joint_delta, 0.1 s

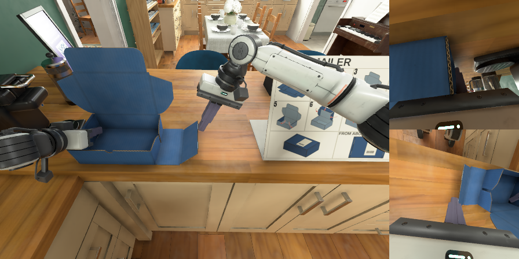R joints 83 22 -75 77 92 -84 55, 537 -27 56, 1 35 -94, 3 94 35, 0. L joints 88 78 -110 121 23 -43 77, 552 348 22, 80 -1 -59, 2 100 1, 9. Torso joints 391. Base. Head 0 45. Camera 150 -2 427, 71 0 -71, 0 -100 0

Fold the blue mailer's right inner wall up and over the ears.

R482482524493511537502500 L469500499501417511567491 B500500500
